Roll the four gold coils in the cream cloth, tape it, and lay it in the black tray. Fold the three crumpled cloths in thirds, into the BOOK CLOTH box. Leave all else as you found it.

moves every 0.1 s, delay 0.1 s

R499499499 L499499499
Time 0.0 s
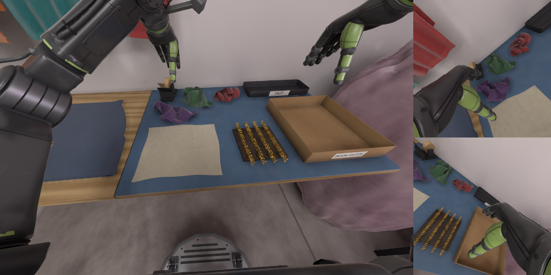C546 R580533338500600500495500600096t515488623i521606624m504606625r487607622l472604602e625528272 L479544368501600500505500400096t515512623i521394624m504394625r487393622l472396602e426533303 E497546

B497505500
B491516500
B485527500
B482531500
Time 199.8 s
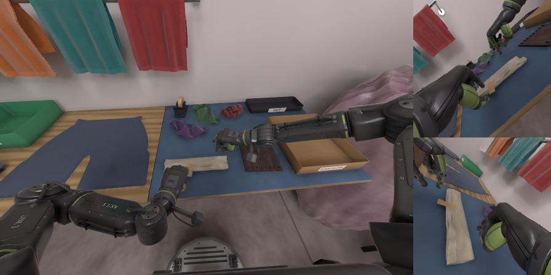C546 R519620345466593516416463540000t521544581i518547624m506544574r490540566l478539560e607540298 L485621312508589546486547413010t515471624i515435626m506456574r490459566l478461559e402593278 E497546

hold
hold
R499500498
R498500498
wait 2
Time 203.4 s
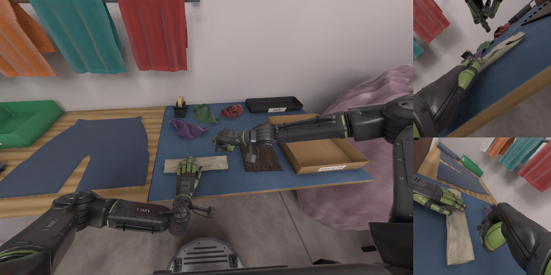C546 R518620345467593516416463540000t521544581i518547624m506544574r490540566l478539560e607541298 L489648323500586550499550414030t555396574i527357597m504347602r482355598l460377585e413605277 E497546

hold
L500500499
hold
hold
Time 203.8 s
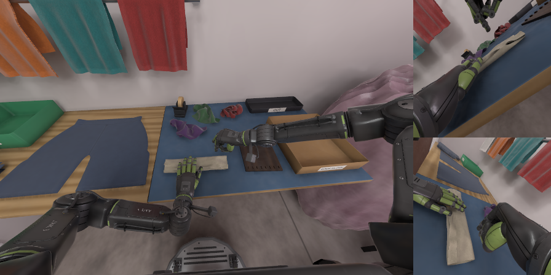C546 R518620345467593516416463540000t521544581i518547624m506544574r490540566l478539560e607541298 L489649323500586550500550414030t555396574i527357597m504347602r482355598l460377585e413605277 E497546

L499500499
hold
L500500499
L500500499
hold
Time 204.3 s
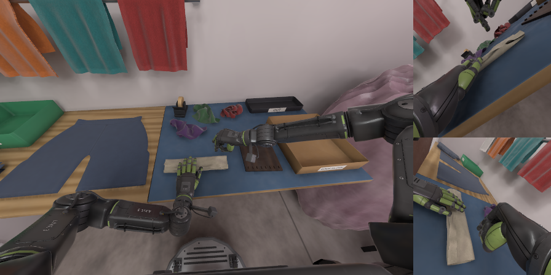C546 R518620345467593516416463540000t521544581i518547624m506544574r490540566l478539560e607541298 L489649323500586550500550414030t555396574i527357597m504347602r482355598l460377585e413605277 E497546

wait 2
L499501500
L499503500
L499504500499500500500
L500504499
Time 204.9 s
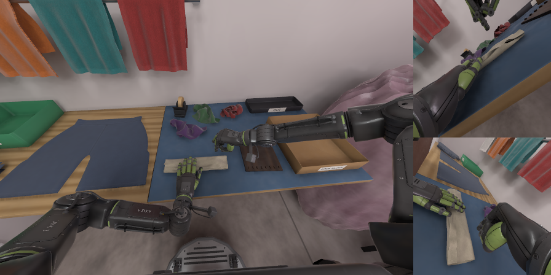C546 R518620345467593516416463540000t521544581i518547624m506544574r490540566l478539560e607541298 L489650323500586550500550414030t555396574i527357597m504347602r482355598l460377585e413605276 E497546

L500503499
hold
hold
L500500499i499501502
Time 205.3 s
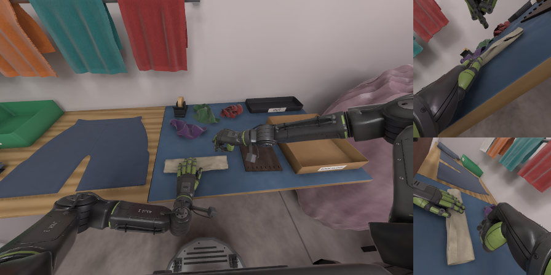C546 R518620345467593516416463540000t521544581i518547624m506544574r490540566l478539560e607541298 L489651323500587550500550413031t555396574i527356595m504346601r482355597l460377584e413606276 E497546

Lm500501502
hold
L500501499i500502503m500502502l501501501
hold
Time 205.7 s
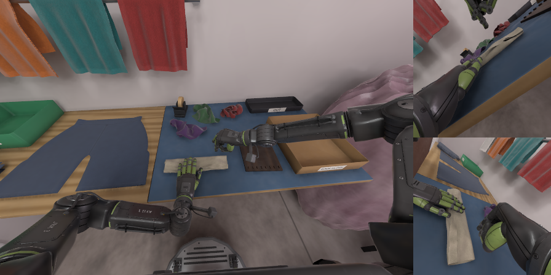C546 R518620345467593516416463540000t521544581i518547624m506544574r490540566l478539560e607541298 L489651323500587550500550413031t555396574i526355596m504345601r482355597l460377584e413606276 E497546

hold
Li500503503m501502502l500501502
hold
Ll500502502
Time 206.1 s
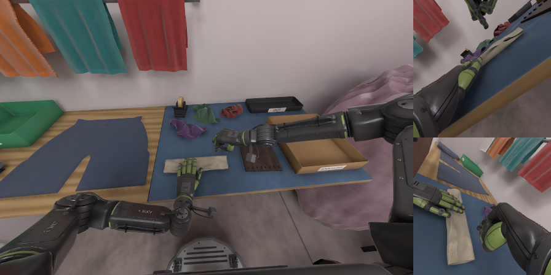C546 R518620345467593516416463540000t521544581i518547624m506544574r490540566l478539560e607541298 L489651323500586550500550414031t555396574i526356596m504346601r482355597l460377585e413606276 E497546

Ll500501500
hold
Ll500501501
hold
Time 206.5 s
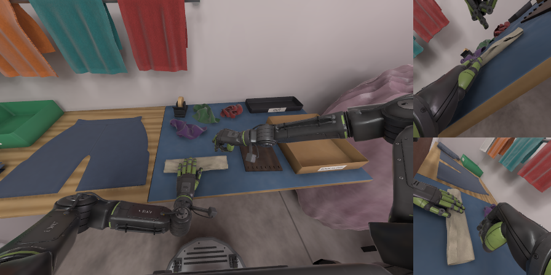C546 R518620345467593516416463540000t521544581i518547624m506544574r490540566l478539560e606541298 L489651323500586550500550414030t555396574i527356596m505347602r482355597l460377585e413606276 E497546

Li500503503
L499501499500500500500
L499502500502500500500m500502502
L499502501503500500500
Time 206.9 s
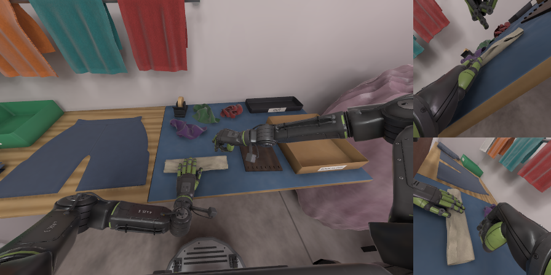C546 R518620345467593516416463540000t521544581i518547624m506544574r490540566l478539560e606541298 L489651323500586551500551414030t555396574i527357597m505347602r482355597l460377585e413606276 E497546

L500502501504500500500m499501501
L500501500503500500500i500502502
L500500500m500499500
L500500501m500499499
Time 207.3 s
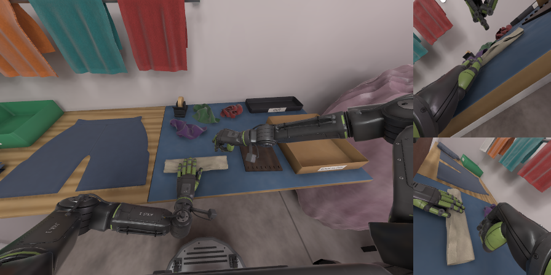C546 R518620345467593516416463540000t521544581i518547624m506544574r490540566l478539560e607541298 L489651324500583556500556417029t555396574i527357597m504348603r482355597l460377585e414607275 E497546

L499500502m500499499
L499500503
L499500504i500500501m500501500
L499501504m500500499
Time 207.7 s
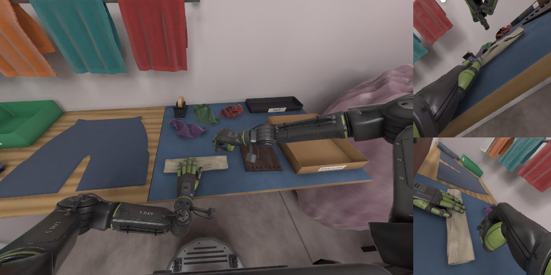C546 R518620345467593516416463540000t521544581i518547624m506544574r490540566l478539560e607541298 L488651325500583556500556417029t555396574i527358598m504348604r482355597l460378586e414607276 E497546

L499501504i500499500m500500499
L499500504i500499499m500500498l500499500
L499500505m500500498
L499501504i500498497m500500497
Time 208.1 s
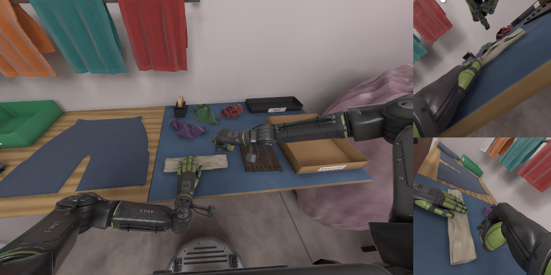C546 R518620345467593516416463540000t521544581i518547624m506544574r490540566l478539560e607541298 L488651327500583556500556417029t555396574i527357598m504349605r482355597l460377585e414606276 E497546

L499501504t500500501i500498497m500499496
L499500503m500497494l500499499
Lm500498498
Li500498497
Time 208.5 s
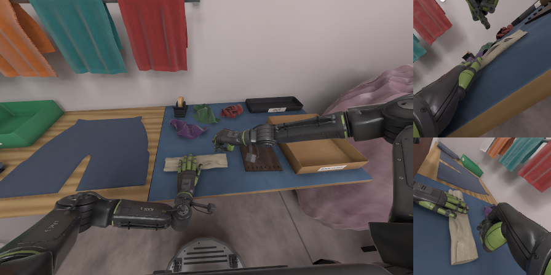C546 R518620345467593516416463540000t521544581i518547624m506544574r490540566l478539560e607541298 L488651329500583556500556417029t555395573i527357598m504347600r482355597l460376585e414606277 E497546

Lt501502502l500499499
Li501498496m500500501
L499501500i501498496
Li501498495
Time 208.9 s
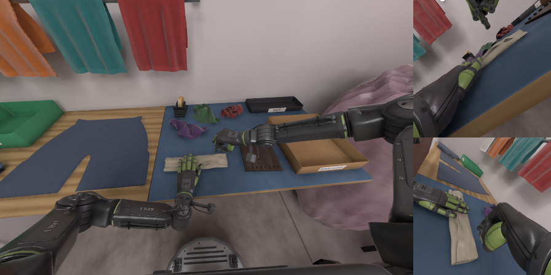C546 R518620345467593516416463540000t521544581i518547624m506544574r490540566l478539560e607541298 L488651329500583556500556417029t555396574i527357598m504346601r482355597l460376584e414606277 E497546

L499501500i501497493
L499500501i501496492
L499500503t501502503i500499497
L498501504i499502503
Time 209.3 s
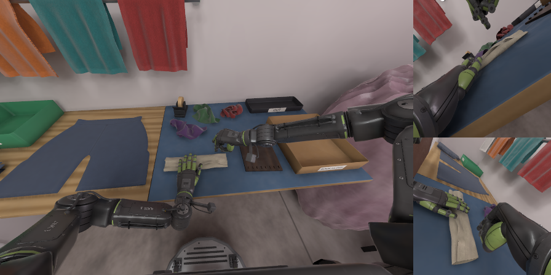C546 R518620345467593516416463540000t521544581i518547624m506544574r490540566l478539560e607541298 L488651329500583556500556417031t555396574i528354592m504346602r482355597l460375583e414606277 E497546

L498501504i499505507
L499501505i499502504
L499501505
L499501504
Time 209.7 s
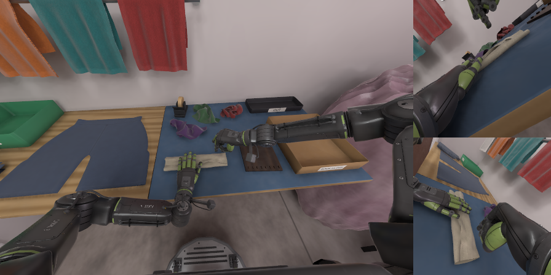C546 R518620345467593516416463540000t521544581i518547624m506544574r490540566l478539560e607541298 L488651332500583556500556417030t556396574i527357597m504346602r482355597l460375583e414605277 E497546

L498501505t500501502
L499501505t499501502
L499501505
L499500505
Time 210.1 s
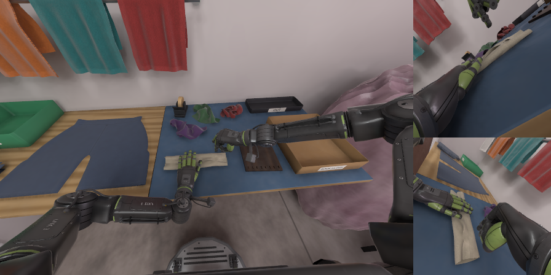C546 R518620345467593516416463540000t521544581i518547624m506544574r490540566l478539560e606541298 L488651334500583556500556417030t555396574i526356597m504346602r482355597l460375583e414605278 E497546

L498500505t499501502
L498501505
L498501505
L499501505
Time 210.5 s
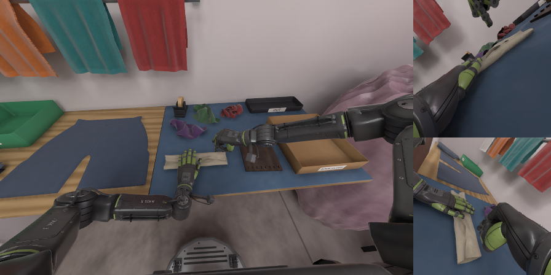C546 R518620345467593516416463540000t521544581i518547624m506544574r490540566l478539560e607541298 L488650336500583556500556417030t554396575i526356597m504346602r482355597l460375583e414604278 E497546

L499501506t499500501
L498501505t498500501
L498501505
L498501504
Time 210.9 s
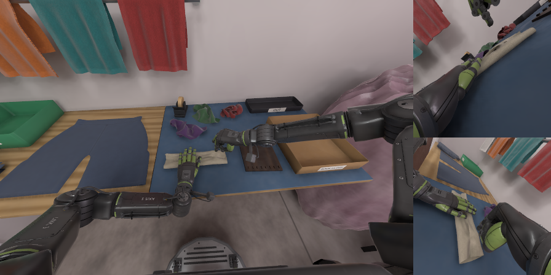C546 R518620345467593516416463540000t521544581i518547624m506544574r490540566l478539560e606541298 L488650339501583556500556417029t552395574i526356597m504346602r482355597l460375583e414604279 E497546

L499501503
L499500502t497500501
hold
hold
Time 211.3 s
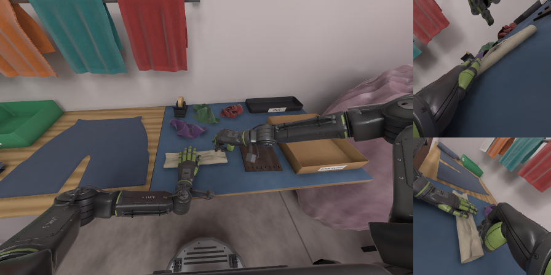C546 R518620345467593516416463540000t521544581i518547624m506544574r490540566l478539560e607541298 L488650340500583556500556417029t550395575i526356597m504346602r482355597l460375583e414603279 E497546

L499501500t499500501
hold
hold
hold
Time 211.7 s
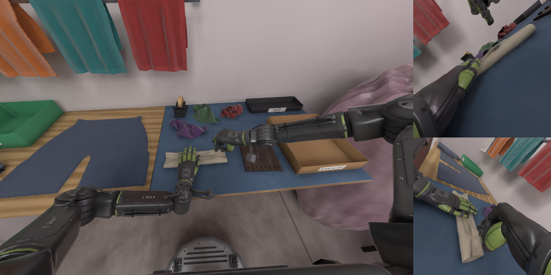C546 R518620345467593516416463540000t521544581i518547624m506544574r490540566l478539560e607541298 L488650340500583556500556417028t549394575i526356597m504346602r482355597l460375583e414603280 E497546

hold
hold
hold
L498498499
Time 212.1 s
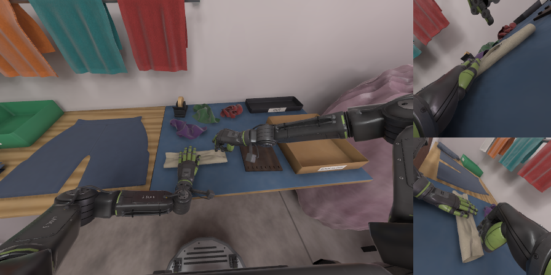C546 R518620345467593516416463540000t521544581i518547624m506544574r490540566l478539560e607541298 L488650340500583556500556417028t549394575i526356597m504346602r482355597l460375583e414603279 E497546

L498494499
L499489500
L500484500t505501499
L498481499t506501499
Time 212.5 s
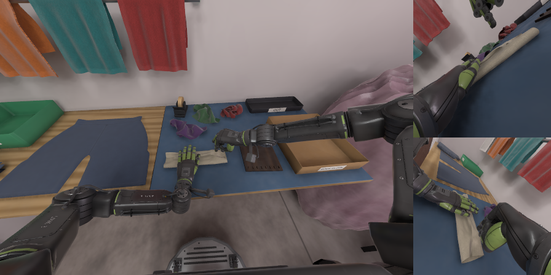C546 R518620345467593516416463540000t521544581i518547624m506544574r490540566l478539560e607541298 L487647340500583555500555417029t549395575i526356597m504346602r482355597l460375583e414603279 E497546

L495480497t506501499
L489481495499501500500e485487501
L484483493498502500500
L479485491497503500500
